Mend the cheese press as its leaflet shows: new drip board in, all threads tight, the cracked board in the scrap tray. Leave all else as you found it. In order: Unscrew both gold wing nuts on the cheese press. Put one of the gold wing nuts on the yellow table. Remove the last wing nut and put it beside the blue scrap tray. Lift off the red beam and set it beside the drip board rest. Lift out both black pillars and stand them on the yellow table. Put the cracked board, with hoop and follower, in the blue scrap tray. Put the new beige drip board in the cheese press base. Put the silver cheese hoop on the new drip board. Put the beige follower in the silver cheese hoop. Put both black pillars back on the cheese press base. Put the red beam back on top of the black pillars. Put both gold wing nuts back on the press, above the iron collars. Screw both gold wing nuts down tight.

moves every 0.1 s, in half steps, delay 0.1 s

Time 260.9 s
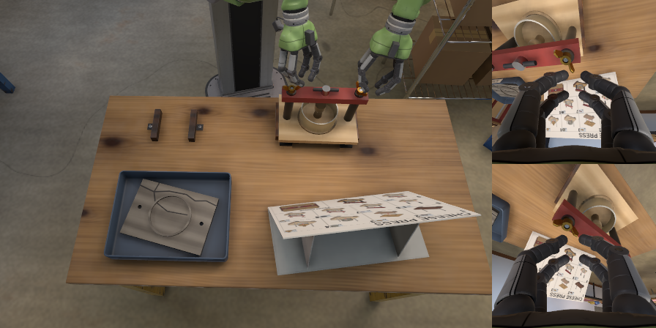C565 R533683399517593466574511567019t518482647i518517647m482518647r482482647e476662469 L579682393488594468598507482020t518518647i518482647m482482647r482518647e563657478

R490500498510458517500 L492500508520474500500
R492500499513458516500t500501500 L492498508520476498500t500499500i500501500
R491500501514458517500i500499500m500499500r500501500 L491500507520476498500r500499500
R490498498514458517500 L491500507520476498500m500501500
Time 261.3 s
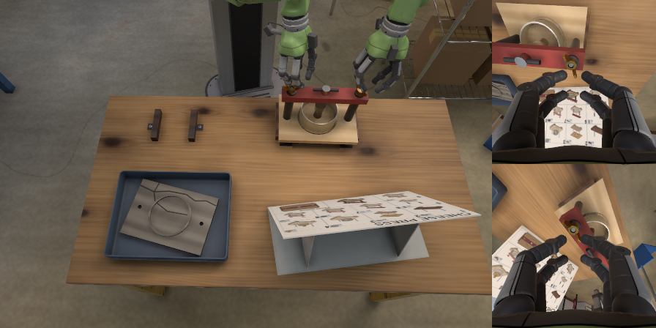C565 R531683399514597479548512587019t518482647i518518647m482518647r482482646e478656464 L578683395493598480600507502020t518518646i518482647m482482646r482518646e562653474

R490500498516460518500 L492500509521476496500i500501500
R489500500516460518500 L492498509521476496500
R487500499519460517500 L491500511519476495500
R489500500516470513500 L492500509515482496500
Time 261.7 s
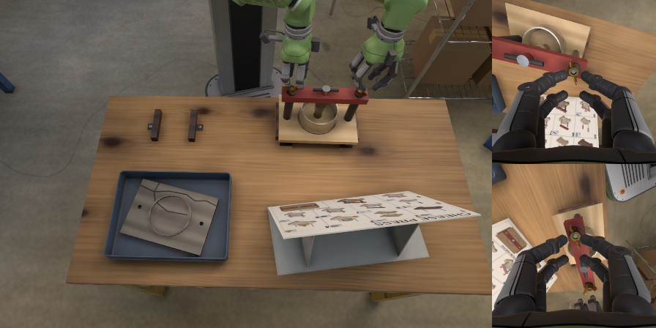C565 R529683399504600495518504598018t518483647i518517647m482517647r482483646e481646458 L576683396498600494598503522018t518517646i518483647m482483646r482517646e560648470

R495498502506486507500 L495498507508492497500
R497498503 Le501476498
R498498504500500500500 Le500480500
Re502500494 L497498503500500500500e500484500
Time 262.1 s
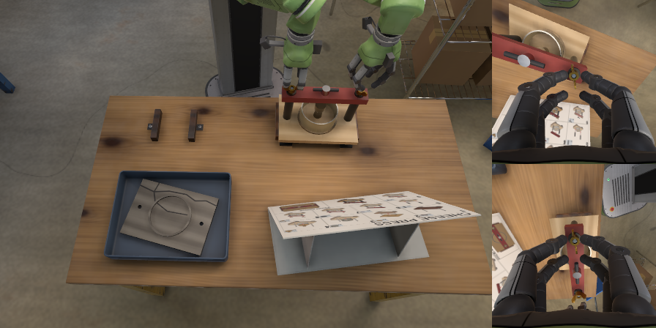C565 R528683399500600500508500600018t518483647i518517647m482517647r482483646e482644457 L576683397500600500596500527018t518517646i518483647m482483646r482517646e560645469

hold
hold
hold
hold
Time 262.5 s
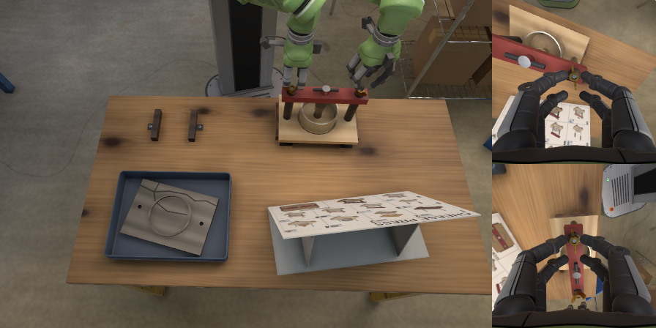C565 R528683399500600501508499600018t518483647i518517647m482517647r482483646e482644457 L575683397500600500596500527018t518517646i518483647m482483646r482517646e560644470

hold
hold
R498496504
L499498502
hold
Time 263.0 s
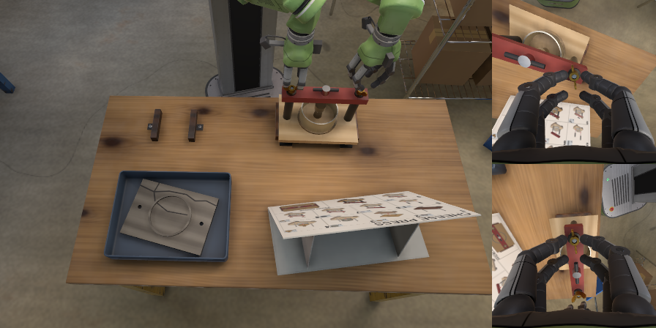C565 R528683399500600501508499600018t518483647i518517647m482517647r482483646e482644457 L576683397500600500596500527018t518517646i518483647m482483646r482517646e560644470

R499500502
hold
R499500502500496500500 L498500504500498500500
R499514502498484499500 L499514502500484500500
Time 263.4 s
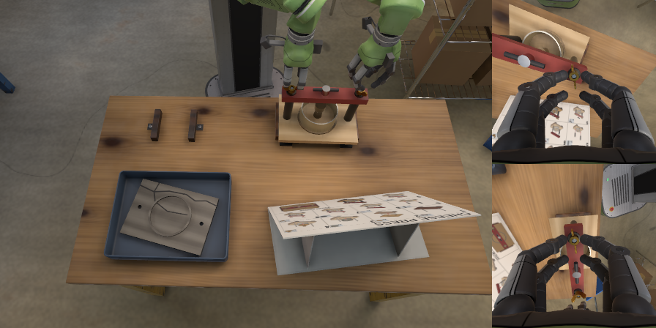C565 R528683399500600501507499600018t518483647i518517647m482517647r482483646e482644457 L576683397500600500596500528018t518517646i518483647m482483646r482517646e560644470

R500532504498474499500 L499530502500470500500
R500540504500480500500 L499538502500478500500
R499538502500492500500 L499538502
R499522502 L499524502499498502500
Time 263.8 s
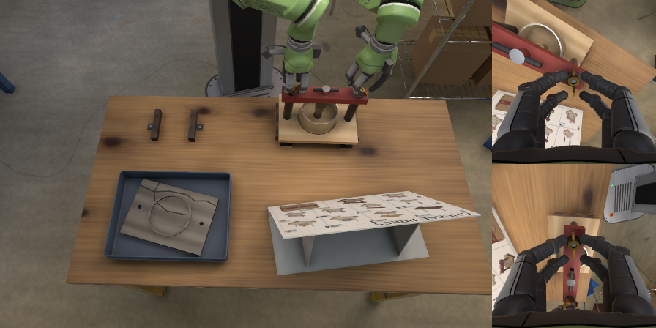C565 R528691399500600500494500600018t518483647i518517647m482517647r482483646e482648458 L576691397500600500591500541018t518517646i518483647m482483646r482517646e560650470

hold
L498498504498500499500
hold
hold
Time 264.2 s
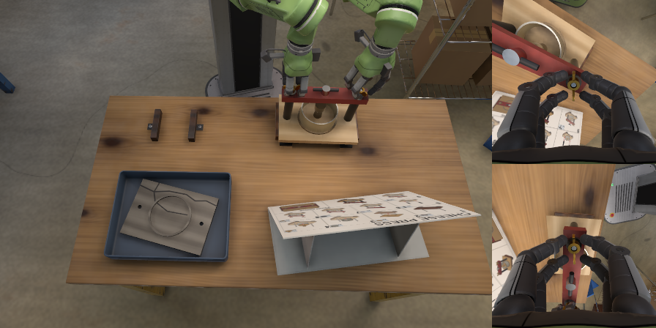C565 R528692399500600500494500600018t518483647i518517647m482517647r482483646e482649458 L576692397500600500591500542018t518517646i518483647m482483646r482517646e560651470

R497500501t500503500i500497500m500497500r500502500 Lt500498500i500503500m500502500r500498500
Rt500505500i500495500m500495500r500505500 Lt500496500i500506500m500504500r500495500
Rt500505500i500495500m500495500 Lt500496500m500504500
Rt500505500i500494500m500495500r500505500 Lt500496500i500506500m500504500r500495500
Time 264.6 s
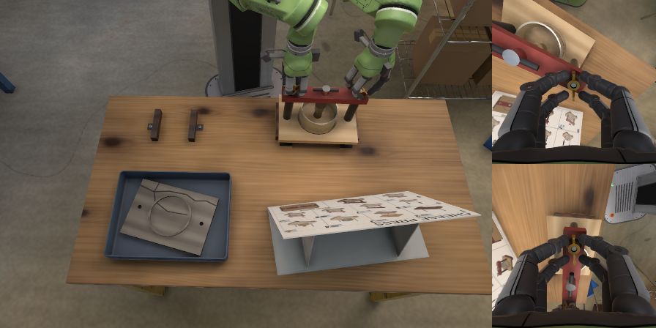C565 R528692399500600500494500600010t518487647i518513647m482513647r482486647e482649458 L576692397500600500591500542011t518514646i518487647m482486646r482514647e560651470

Rt500505500i500494500m500495500r500505500 Lt500496500i500506500m500504500r500495500
Rt500505500i500494500m500495500r500505500 Lt500496500i500506500m500504500r500495500
Rt500505500i500494500m500495500r500505500 Lt500496500i500501499m500505500r500495500
Rt500500499i500499499m500494500r500505500 Lt500496500m500505500r500495500
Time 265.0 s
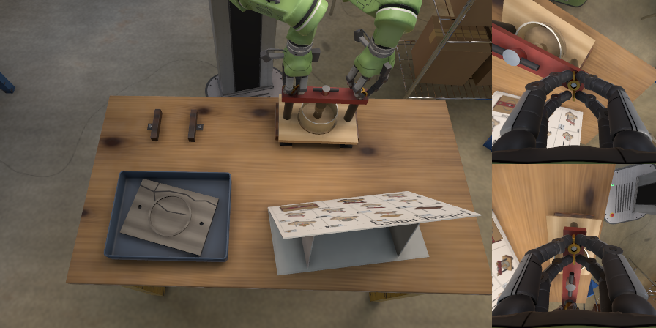C565 R528692399500600500494500600001t518492647i518509648m482509647r482491647e482649458 L576692397500600500591500542002t518509646i518491648m482490646r482509647e560651470

Rt500507497i500489495m500490496r500509496 L499498502t500496500m500505500r500499500
Rt500520489i500471482m500472483r500527484 Lt500495498i500511496m500509496r500490496
Rt500532479i500457467m500459467r500541468 Lt500482490i500530483m500527483r500472483
Rt500534476i500455462m500456462r500544463 Lt500471480i500543468m500541467r500458467
